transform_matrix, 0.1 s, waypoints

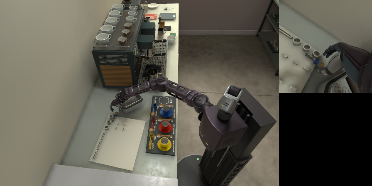R 564 -503 43, 7 14 -99, 86 -50 -1, 42, tips 13 12 104, 20 66 105, 6 67 105, -8 34 56, -18 33 50. Base. Camera 550 422 1208, -13 -66 -74, -96 28 -8
matrix: 0.499 0.863 0.074 0.564 0.852 -0.505 0.139 -0.503 0.158 -0.007 -0.987 0.043; gripper: 0.042; thumb: 0.013 0.012 0.104; index: 0.020 0.066 0.105; middle: 0.006 0.067 0.105; ring: -0.008 0.034 0.056; little: -0.018 0.033 0.050
base: 0.000 0.000 0.000

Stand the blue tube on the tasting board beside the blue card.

matrix: 0.533 0.842 0.085 0.576 0.830 -0.539 0.140 -0.510 0.164 -0.004 -0.986 0.016; little: -0.017 0.033 0.050
base: 0.000 0.000 0.001
